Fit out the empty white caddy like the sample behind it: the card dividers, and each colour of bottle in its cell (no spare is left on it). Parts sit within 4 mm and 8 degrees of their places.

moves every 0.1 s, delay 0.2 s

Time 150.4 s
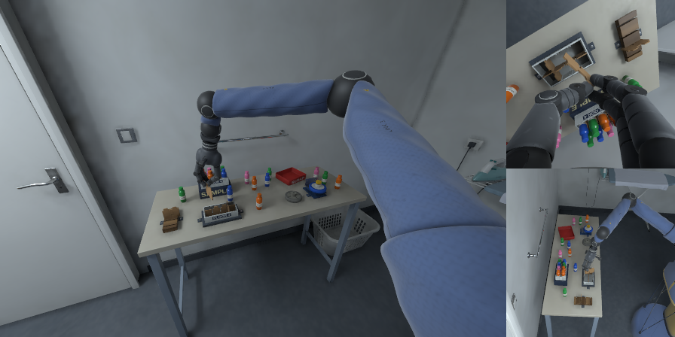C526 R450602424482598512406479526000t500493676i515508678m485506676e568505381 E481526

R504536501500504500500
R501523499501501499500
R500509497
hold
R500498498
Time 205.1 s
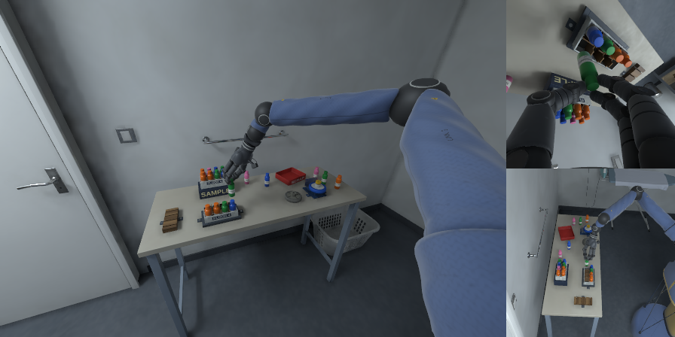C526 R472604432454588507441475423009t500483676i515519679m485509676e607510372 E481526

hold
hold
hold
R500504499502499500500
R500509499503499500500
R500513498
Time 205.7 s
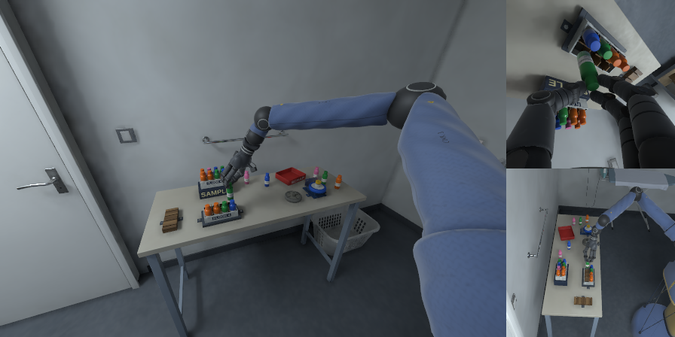C526 R471606431453588506442474423009t500483676i515519679m485509676e607513373 E481526

R500514498
R499514499
R499515499e498507503
R499517499
R500517498i500489496
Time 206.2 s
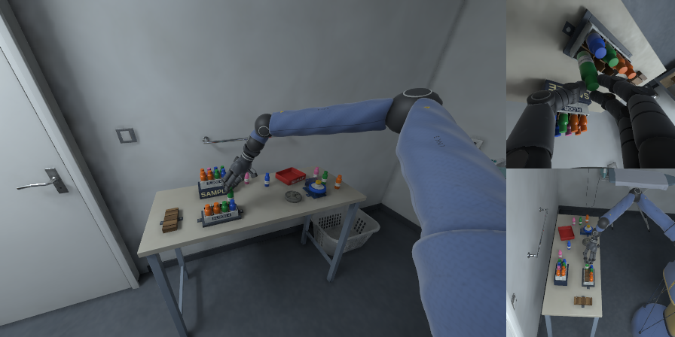C526 R471614431453588508443476422009t500483676i515519679m485509676e607516374 E481526

R500516498
R500514499t500505498i500492497
R499509499t500502499i500497499
R499503499t500499500i500501500m500501500
Rt500498500i500502500m500503500
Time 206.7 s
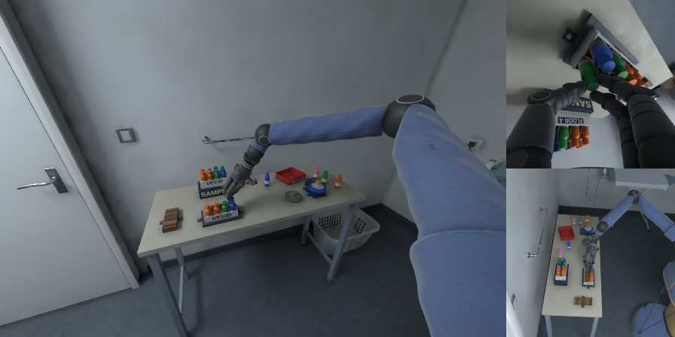C526 R471624431453588507443476421009t500483676i515519678m485509676e607520376 E481526

Rt500497500i500503500m500504500
Rt500496500i500504500m500505500
Rt500495500i500505500m500510501
Rm500510502
Ri500500499
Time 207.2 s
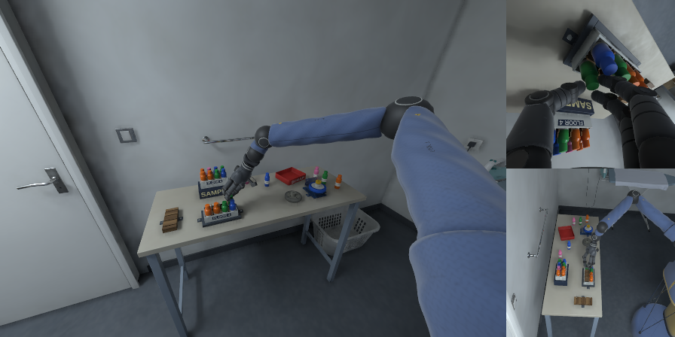C526 R471625431453588508443476421016t500479677i515523679m485513676e607521376 E481526

R499496498m500505501
R499489498t500499500
R500480499i500499500
R502473502500501500500i500499500e502488495
R508472509500504499500
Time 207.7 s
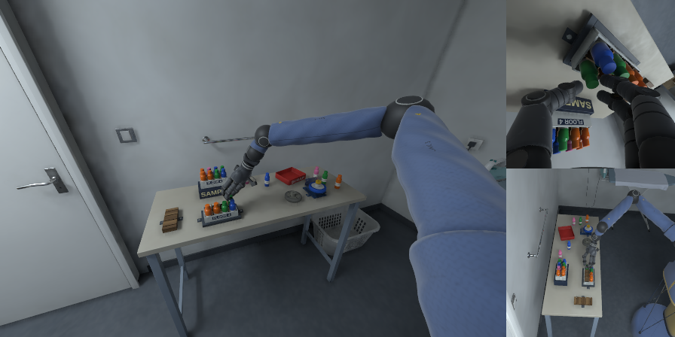C526 R471623431453588508443476422026t500476677i515525678m485523678e607520376 E481526

R520478523501509499500
R531486536501514499500
R536494542501516499500e511502496
R537498543501516499500e508502497
R536499543501517499500e506503498
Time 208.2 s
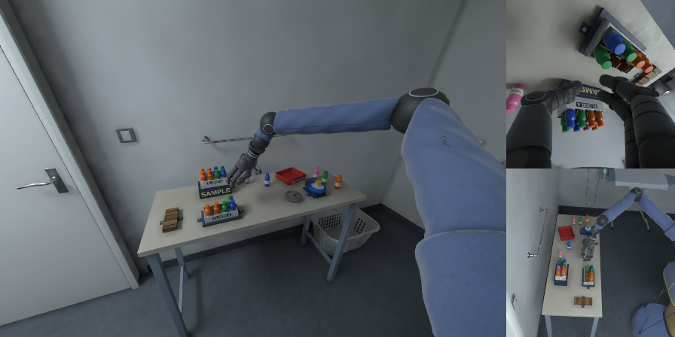C526 R480611441455588514433477429026t500475677i515524678m485523678e611516373 E481526

R536500543501517498500
R536499543502517498500
R537500543502517498500
R537501543502517499500e498506503
R536503542502517499500e494505505
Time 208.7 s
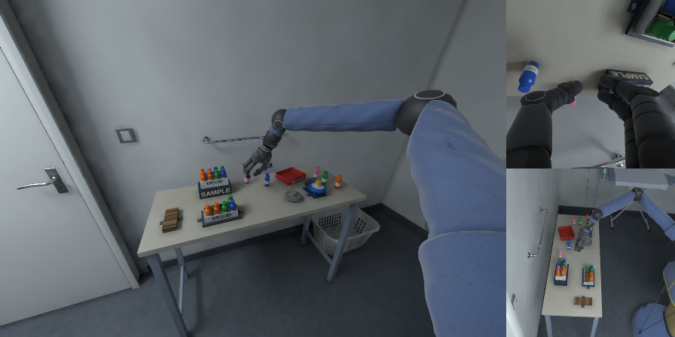C526 R500612466463589528414479453026t500475677i515524678m485523678e614517371 E481526

R534505540502516498500e492508507
R529508534502513498500e491509508
R519509523501509499500
R510507512501506499500
R503503504
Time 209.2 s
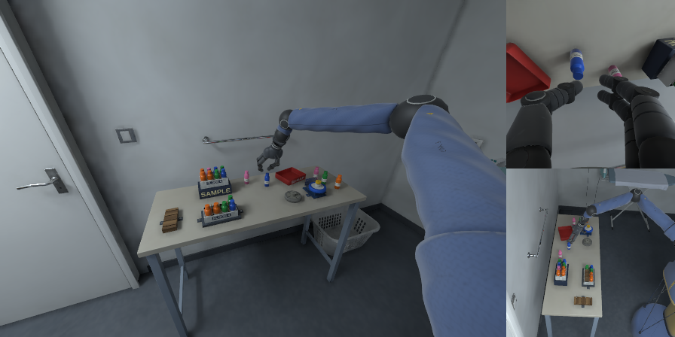C526 R520615489475589538404481480026t500475677i515524678m485523678e612520373 E481526

hold
hold
hold
R499506498
R499513498500500501500
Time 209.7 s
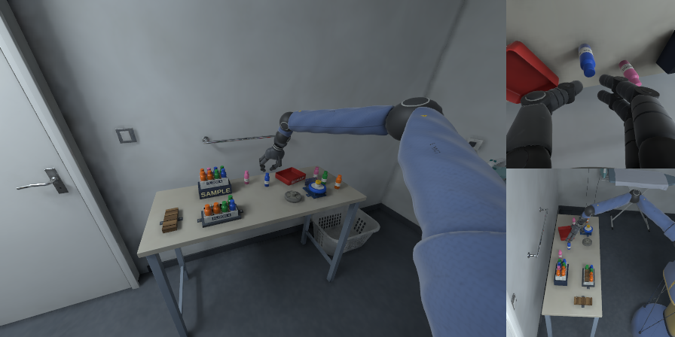C526 R523618492477589540403482484026t500475677i515524678m485523678e611522374 E481526

R499515499
R499513499t500505500i500496500m500496500
R499509498i500490500m500490500
R499504498t500505500
R499501498t500505500i500495500m500495500
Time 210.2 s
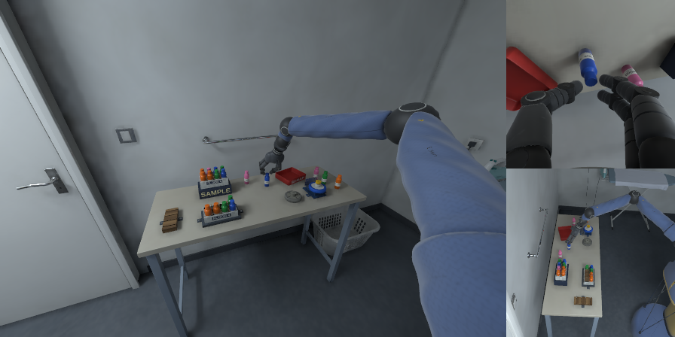C526 R523624492477589540403481485025t500476677i515523678m485523678e611525375 E481526

Rt500502500i500499500m500500499
Rt500505498i500497498m500499499
Rt500507497i500494497m500497498
R500498499t500507497i500492497m500496499
R499490499t500507497i500491497m500496499e497496500
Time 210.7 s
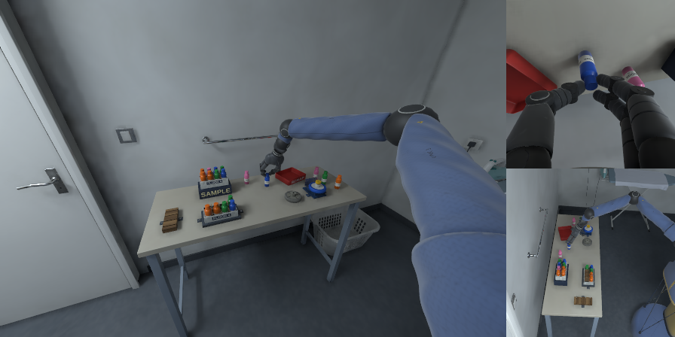C526 R523626492477589540403481484014t500480677i515519679m485515677e611526375 E481526

R499479498
R496465495t500506498
R493457491500498500500
R486452484500495500500e497480495
R479452477500492500500e498478493
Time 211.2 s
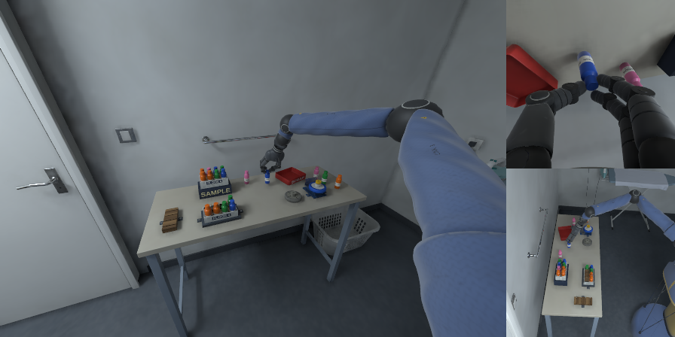C526 R522618491477589540403481484010t500482676i515519678m485511676e612522374 E481526

R471456469499489500500e497481494
R466464463499487500500e497484495
R462472460499486500500e497487496
R460477458498485501500e496491498
R459482456498485501500e495492499
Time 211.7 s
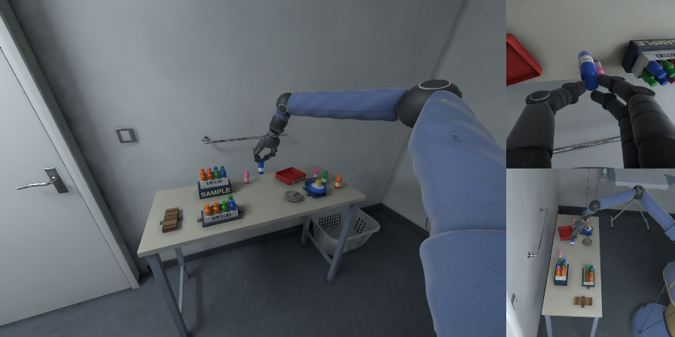C526 R510595478470588536407481469010t500482676i515519678m485511676e612510369 E481526

R458486455499485501500e493494501
R457489455499484501500e492496502
R457492454498483501500e489497504
R457495454498484501500e488498505
R457497455499484501500e487499506
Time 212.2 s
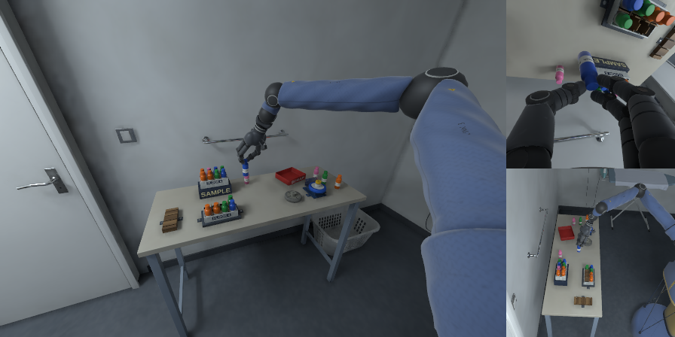C526 R487586455461589525419480444010t500482676i515519678m485511676e609504368 E481526

R459506457499485501500e486503508
R463517461498486501500e486509510
R475533473498490501500e491518512
R486545486499495501500e496525513
R495540494500498501500e500523510
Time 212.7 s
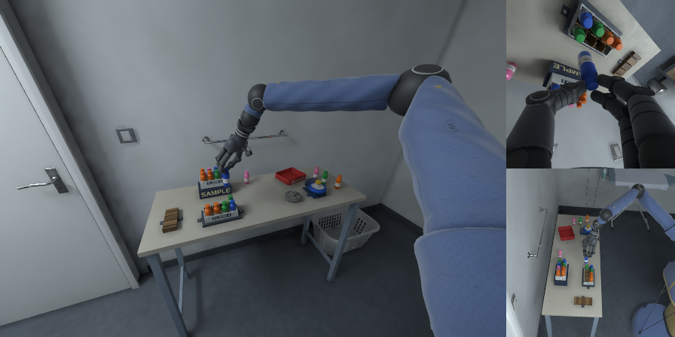C526 R466589431455589511438478425010t500482676i515519678m485511676e602503371 E481526

R498527497500499501500e501516506
R499512498
hold
hold
R500505498501500500500
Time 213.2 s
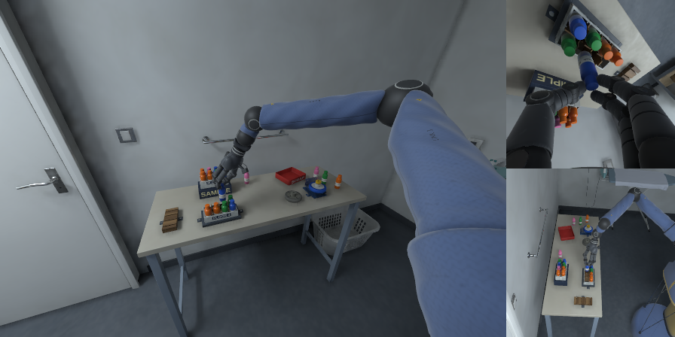C526 R462606428453588508442477422010t500482676i515519678m485511676e600511375 E481526

R500513498502500499500
R500517498
R500518498
R500520499
R499520499e498511505
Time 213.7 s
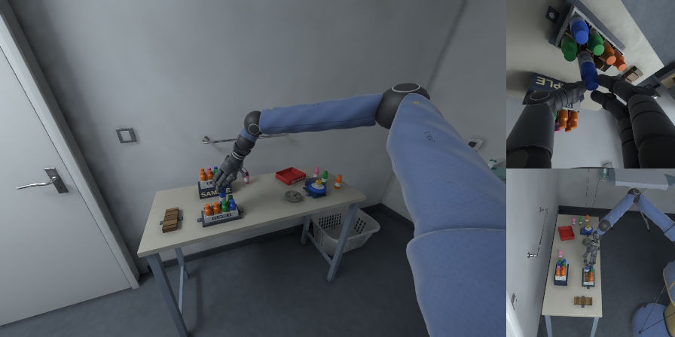C526 R462611427454588509442478421010t500482676i515519678m485511676e600514376 E481526

R499520498e498510504
R499518498t500504499i500492498
R500511499t500501499i500497499
R500504499t500499500i500501500m500501500
Rt500498500i500502500m500503500
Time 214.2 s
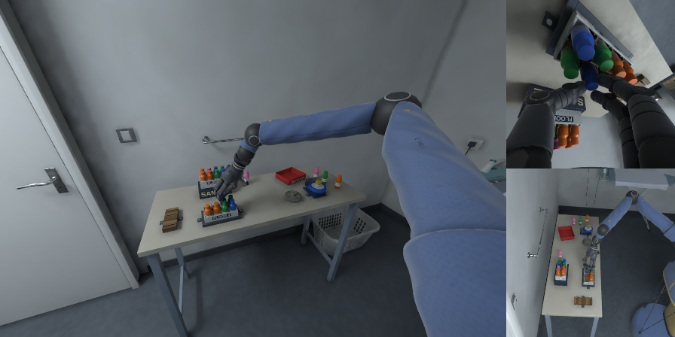C526 R462623427454588509442478421010t500482676i515519678m485511676e599519378 E481526

Rt500497500i500504500m500504500
Rt500496500i500504500m500505500
Rt500496500m500508501
Rm500508501
R499497499m500507501
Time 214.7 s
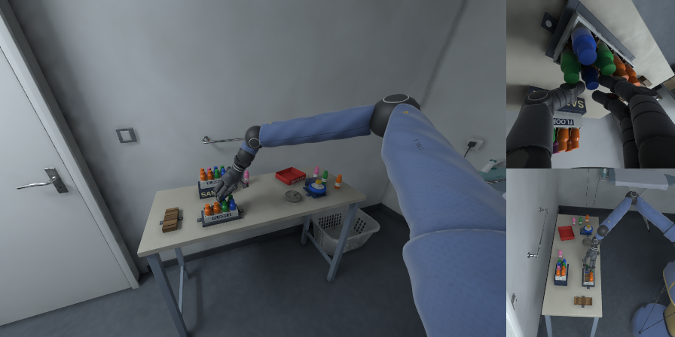C526 R462624427454588509442478421017t500478676i515522678m485514676e600520379 E481526

R499490499t500499500i500500499m500504501
R500481499
R501473502500501500500m500501501
R503469509500503500500e501486495
R510470526500507499500
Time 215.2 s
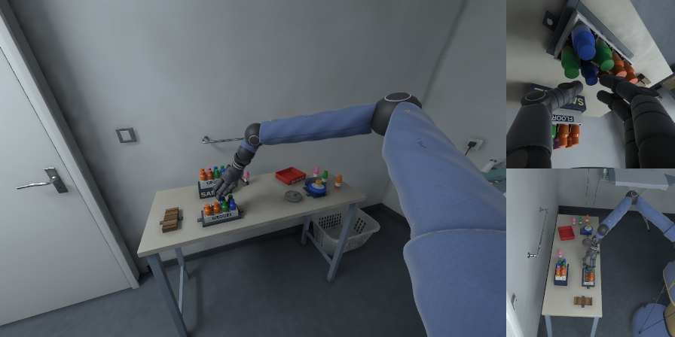C526 R462621427454588509442478421025t500475676i515524678m485522677e600518378 E481526

R515475541501511499500
R518486550501513500500
R520495553501514500500e495503503
R520498553501515499500
R520497553502515499500
